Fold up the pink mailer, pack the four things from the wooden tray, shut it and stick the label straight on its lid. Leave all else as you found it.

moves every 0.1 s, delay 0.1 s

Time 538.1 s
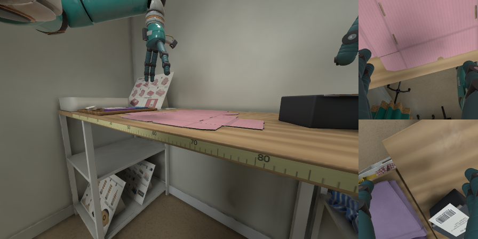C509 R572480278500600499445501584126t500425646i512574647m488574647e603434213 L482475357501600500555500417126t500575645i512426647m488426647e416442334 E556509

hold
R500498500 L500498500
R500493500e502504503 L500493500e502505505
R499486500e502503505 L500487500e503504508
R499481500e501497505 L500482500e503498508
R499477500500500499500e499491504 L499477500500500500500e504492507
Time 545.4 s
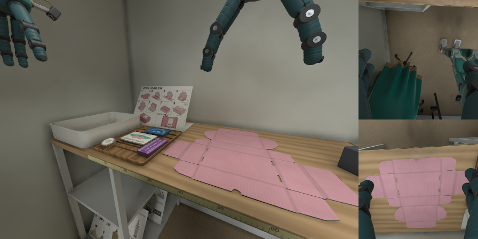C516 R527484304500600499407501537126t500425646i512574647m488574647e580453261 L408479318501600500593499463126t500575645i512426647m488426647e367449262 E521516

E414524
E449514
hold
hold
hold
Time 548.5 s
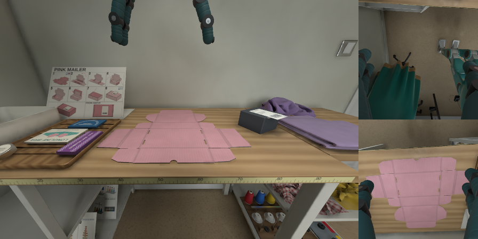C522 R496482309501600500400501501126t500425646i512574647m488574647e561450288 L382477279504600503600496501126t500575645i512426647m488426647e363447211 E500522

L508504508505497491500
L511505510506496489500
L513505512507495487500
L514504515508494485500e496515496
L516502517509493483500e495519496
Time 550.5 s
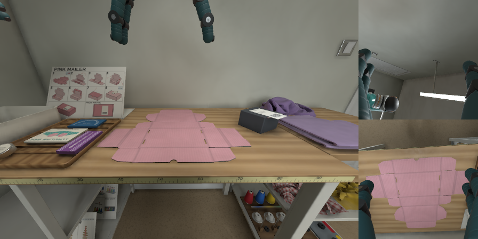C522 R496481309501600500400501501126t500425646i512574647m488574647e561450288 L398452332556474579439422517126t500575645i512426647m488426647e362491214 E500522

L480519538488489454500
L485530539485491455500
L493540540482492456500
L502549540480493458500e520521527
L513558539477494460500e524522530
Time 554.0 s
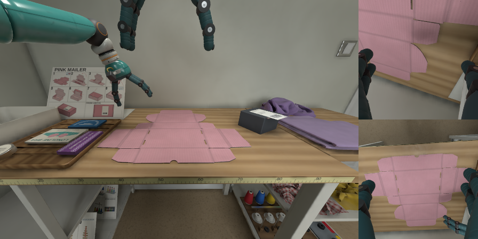C522 R499485314499600503400499501122t500429646i512569647m488569647e564450288 L453526376530592526405531500122t500570646i512431647m488431647e424475288 E500522

R528525541506501506500t500509499i500490499m500490499e529513498 L501547500t500492500i500511500m500511500
R527525540507501505500t500507500i500489500m500489500 L500529500t500493500i500511500m500511500
R526525539507501505500t500506500i500489500m500489500 Lt500494500i500511500m500511500
R526524539507501506500t500506500i500488500m500488500 Lt500494500i500511500m500511500
R526525540507501506500t500506500i500489497m500489497 Lt500494499i500511496m500511496
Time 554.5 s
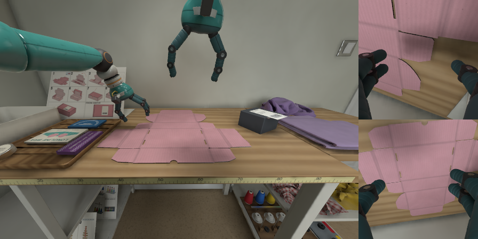C522 R514499336488598514401488502091t500443646i512551647m488551647e579456286 L454541376530592526405531500091t500557646i512449647m488449647e427484287 E500522

R526525540508501505500t500507500i500489492m500488492 Lt500493499i500511492m500511492
R526525539508501505500t500508500i500494495m500494495 Lt500492500i500506495m500506495
R526525540507501506500t500509497i500495493m500496493 Lt500491497i500505494m500505494
R526525540507501506500t500509493m500498496 Lt500490493
R526526539507501505500t500508492i500500499m500500499 Lt500492492i500501499m500501499
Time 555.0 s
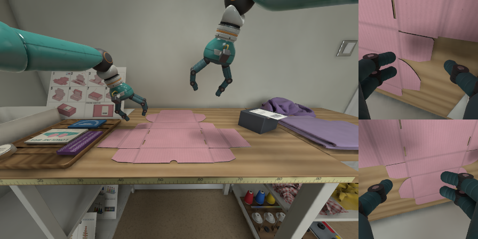C522 R528512358478594527403477502065t500455644i512537639m488537639e586466285 L453542376530592526405531500065t500544644i512463639m488463639e427484287 E500522

R525528538507501505500t500507501i500495498m500495498 Lt500493502i500505498m500505498
R521533533506500504500t500499502i500500499m500500499 Lt500502502i500500499m500500499
R517540527505500503500t500501496i500501500m500501500 Lt500499496i500499500m500499500
R510547516504501502500t500507496i500497499m500496499 Lt500493496i500503499m500503499
R503548506t500500497i500501500m500501500 Lt500500497i500499500m500499500
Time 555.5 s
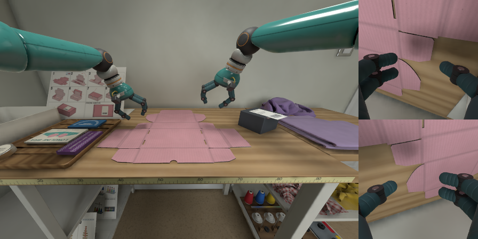C522 R540531375472589536405470500057t500462639i512536637m488536637e584477285 L453542376530592526405531500056t500538639i512464637m488464637e427484287 E500522

R499531501t500499498 Lt500501498
hold
hold
hold
hold
hold
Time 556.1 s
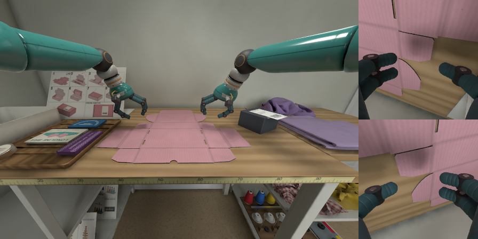C522 R540542376472588538405469500056t500463636i512536637m488536637e582485284 L453542376530592526405531500056t500537636i512464637m488464637e427484287 E500522

R500500500
hold
R501502499 L500503500501499501500
R503515496 L501514497506498501500
R506528494 L502527494511497500500
R504529494 L502528494509497499500
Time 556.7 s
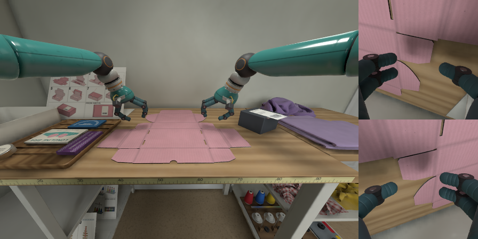C522 R541548374472588537405470500056t500463636i512536637m488536637e583488283 L454548375528590534405530500056t500537636i512464637m488464637e418491283 E500522

R502518498 L502518497
R501510499 L501508500
L500504500
Rt500499500 L500503500500500500500t500501500
hold
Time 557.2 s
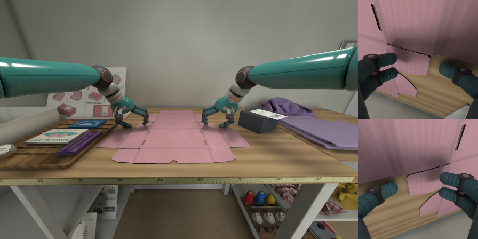C522 R542553374472588538405469500056t500463636i512536637m488536637e582491282 L454552375528588538405531500055t500536635i512464637m488464637e417495281 E500522

L500503499
R501502490 L501502489t500502501
R502501473t500498501e536500488 L503501472
R504501460499500501500e545499482 L504501461t500503501
R505501456t500497501 L504501457t500503501
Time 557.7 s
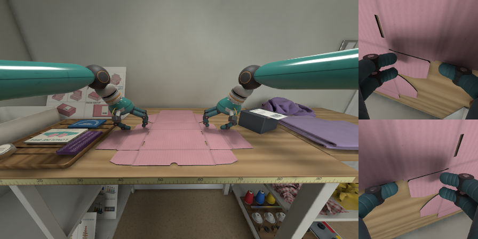C522 R543553364472588538405470500056t500464635i512536637m488536637e594490278 L455552365528588538405530500056t500537635i512464637m488464637e406498275 E500522

R506502456 L505501457
R506502455 L505501456t500502501
R506502455 L506502456
R506502457499500501500t500497501 L506502457
R505502461 L505502461e481500483
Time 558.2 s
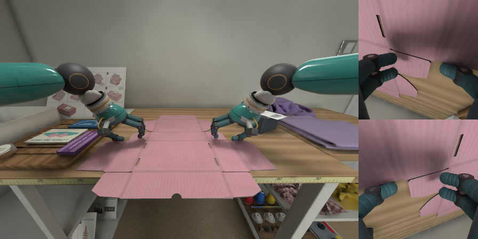C522 R545553343472588538405470500056t500463635i512536637m488536637e609490268 L458552344528588539405530500057t500538636i512464637m488464637e394501266 E500522

R504502467 L504502467
R503498479 L502497480
R501491494 L501490495t500501501
R500488503 L500488504t500499500
Rt500501500
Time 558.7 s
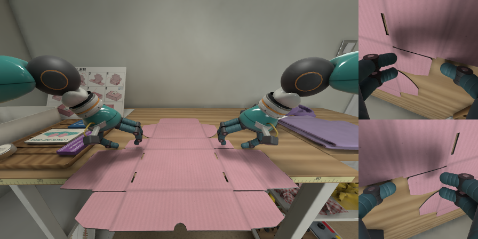C522 R546549333472588538405469500059t500460636i512536637m488536637e617488261 L459549334528588538405530500058t500539636i512464637m488464637e387500261 E500522

L500499501
Rt500502499
hold
R495496493498500499500 L499497501499501498500
R487489481495499496500 L498491503498502496500
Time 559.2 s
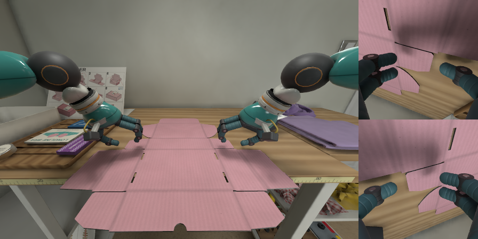C522 R546549333472588537405469501057t500462635i512536637m488536637e617488261 L459548334528588538405531500057t500538636i512464637m488464637e388499261 E500522

R479489471493498494500 L497489505497502495500
R474495465491498493500e486494515 L497492507495502494500
R472501463490499492500e481497518 L497495508494502492500
R472502463490499492500 L497496508495502492500
R472503462490498492500 L497497508495503492500
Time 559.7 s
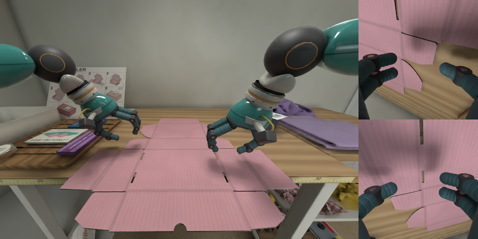C522 R532546313483596522402482502057t500463635i512536637m488536637e609485270 L458544337541587528410543500057t500538636i512464637m488464637e387498262 E500522

R472502462490498492500 L497497508495503492500
R472502462490499492500 L497499508495502493500
R472502462490499492500 L498501508495502493500
R475509466492498493500 L500506506496502494500
R480519473493498494500 L501514503
